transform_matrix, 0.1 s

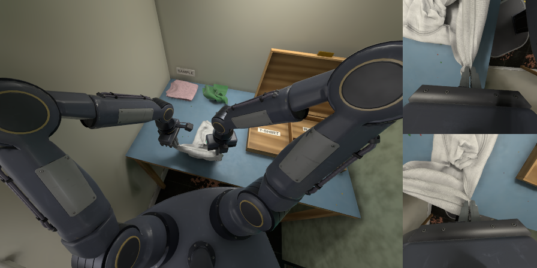R 300 -166 114, 0 0 -100, -9 -100 0, 3. L 388 8 109, -5 -8 -100, -86 51 0, 3. Base. Head -15 57. Camera 40 -18 705, 52 -14 -84, -26 -97 0
right matrix: 0.995 -0.095 -0.003 0.300 -0.095 -0.995 -0.002 -0.166 -0.003 0.002 -1.000 0.114; gripper: 0.003
left matrix: -0.503 -0.863 -0.049 0.388 -0.859 0.505 -0.081 0.008 0.095 0.001 -0.996 0.109; gripper: 0.003
base: 0.000 0.000 0.000
head: -0.261 0.995

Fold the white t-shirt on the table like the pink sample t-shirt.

right matrix: 0.996 -0.093 -0.005 0.282 -0.093 -0.996 0.000 -0.153 -0.005 0.000 -1.000 0.094; gripper: 0.001
left matrix: -0.503 -0.863 -0.050 0.373 -0.859 0.505 -0.079 0.020 0.093 0.003 -0.996 0.090; gripper: 0.001
head: -0.259 0.995
